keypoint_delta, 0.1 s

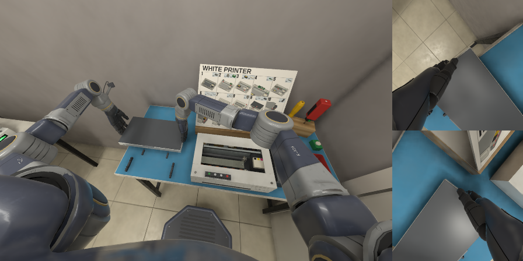R -132 540 429, -80 58 13, 58 81 -9, 29, tips 56 104 75, 27 143 97, 4 152 103, -18 145 98, -40 123 85. L -333 539 455, 82 56 -13, 56 -83 -9, 29, tips 55 -104 75, 27 -144 97, 4 -153 102, -18 -144 98, -40 -121 88. Base. Camera 1428, 0 80 60, 100 0 0

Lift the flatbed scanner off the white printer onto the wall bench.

R501503497498489500478473502t500500500i499485513m499490510r501481516l500499500 L505507501500493498523471495t500500500i499516515m500514512r502516514l499498497 B500500500
